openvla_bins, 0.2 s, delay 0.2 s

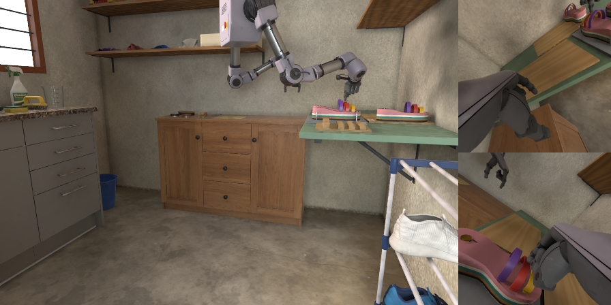R 639 -293 1644, 4 84 54, 29 -52 80, 0, tips 21 44 81, 20 47 125, 5 43 75, -11 40 67, -27 38 60. L 426 -420 2038, 0 98 22, -99 -3 13, 48, tips 15 -3 125, 24 -89 126, 5 -43 74, -11 -40 66, -27 -38 59. Base. Camera 1049, 0 -98 -22

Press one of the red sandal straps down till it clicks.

128 130 129 128 128 128 0 128 128 128 128 128 128 128 128 128 128 128 128 128 128 128 128 128 128 128 128 128 127 128 128 128 128 128 128 128 128 128 128 128 128 128 128 128 128 128 128
